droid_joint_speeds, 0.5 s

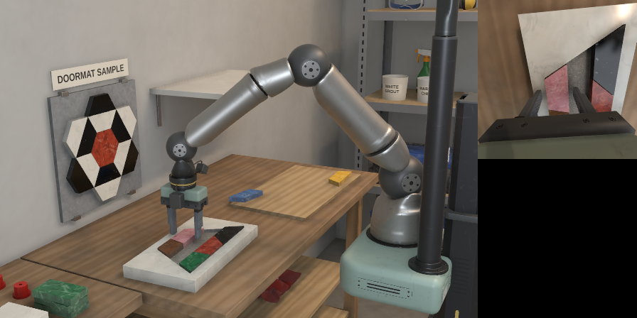R joints -39 35 -9 94 7 52 113, 508 293 894, 0 0 -100, -100 -7 0, 62. Torso joints 470. Camera -307 1464 1490, 47 -84 -28, -88 -48 -2

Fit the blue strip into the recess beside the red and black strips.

[0.01, -0.04, -0.01, 0.00, -0.01, 0.04, -0.02, 0.44, 0.000]
